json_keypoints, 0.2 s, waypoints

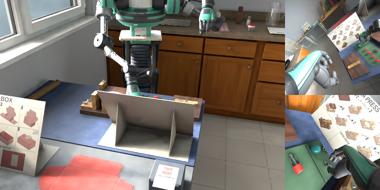R 585 -10 799, 0 -1 -100, 98 22 0, 22, tips 15 28 124, 24 65 126, 6 65 125, -10 40 66, -21 39 59. L 399 332 1159, 0 0 -100, -98 21 0, 15, tips 18 -26 107, 17 -68 108, 6 -43 74, -10 -40 66, -21 -40 59. Base. Camera 1833 27 1542, -89 -1 -46, -1 100 0
{"right": {"points": [585.3, -9.6, 918.6, 564.5, -15.0, 798.7, 605.6, -5.9, 798.5], "thumb": [14.9, 28.4, 124.3], "index": [24.0, 65.5, 125.7], "middle": [6.2, 65.4, 125.3], "ring": [-9.9, 40.5, 66.0], "little": [-21.4, 39.0, 59.4]}, "left": {"points": [399.1, 331.6, 1278.6, 382.1, 335.4, 1158.6, 416.2, 327.9, 1158.6], "thumb": [17.5, -25.7, 106.6], "index": [17.4, -67.9, 108.3], "middle": [5.7, -43.4, 73.9], "ring": [-9.7, -40.0, 66.3], "little": [-21.4, -39.6, 59.2]}, "base": [0.0, 0.0, 0.000]}

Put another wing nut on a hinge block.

{"right": {"points": [584.4, -6.7, 905.3, 563.2, -11.4, 785.4, 605.0, -3.7, 785.2], "thumb": [14.6, 28.1, 124.3], "index": [24.0, 65.1, 125.1], "middle": [6.2, 65.6, 124.9], "ring": [-9.9, 40.7, 65.8], "little": [-21.0, 38.9, 59.0]}, "left": {"points": [398.9, 331.4, 1278.5, 382.0, 335.1, 1158.5, 416.0, 327.6, 1158.5], "thumb": [17.5, -25.6, 106.6], "index": [17.4, -68.3, 108.2], "middle": [5.7, -43.4, 74.1], "ring": [-10.4, -40.4, 65.8], "little": [-21.0, -39.6, 58.3]}, "base": [0.0, 0.1, 0.001]}
